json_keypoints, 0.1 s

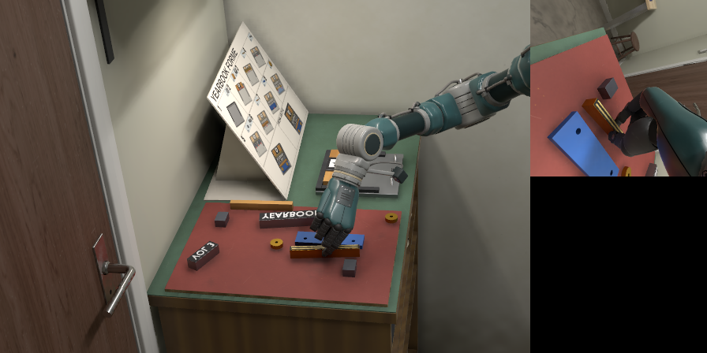R 529 -86 31, 47 -1 -89, 0 100 -1, 0, tips 15 37 124, 16 58 126, 7 43 68, -10 40 60, -21 40 54. Base. Camera 476 1349 1096, 9 -85 -52, -99 -6 -9
{"arm": {"points": [472.8, -85.3, 137.6, 528.6, -96.3, 31.5, 528.7, -76.3, 31.3], "thumb": [15.3, 36.8, 123.9], "index": [16.2, 57.6, 125.7], "middle": [6.7, 43.4, 67.8], "ring": [-9.8, 40.0, 60.2], "little": [-21.1, 39.7, 54.4]}, "base": [0.0, 0.0, 0.000]}

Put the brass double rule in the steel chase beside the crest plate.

{"arm": {"points": [472.2, -85.6, 159.7, 528.4, -97.5, 53.9, 528.6, -77.5, 53.7], "thumb": [20.5, 75.2, 101.9], "index": [25.2, 15.6, 98.7], "middle": [6.7, 43.4, 64.8], "ring": [-9.8, 41.0, 57.2], "little": [-21.1, 40.7, 52.4]}, "base": [-0.1, 0.0, 0.000]}
